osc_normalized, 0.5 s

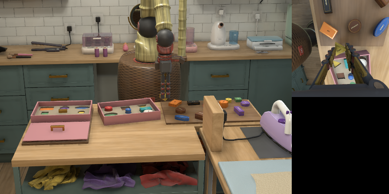R 460 75 96, -11 0 -99, 99 8 -11, 32. Camera 2557 -10 829, -94 0 -34, 0 100 -1

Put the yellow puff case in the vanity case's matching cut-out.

[-0.097, -0.553, -0.011, -0.006, 0.070, 0.229, 0.60]
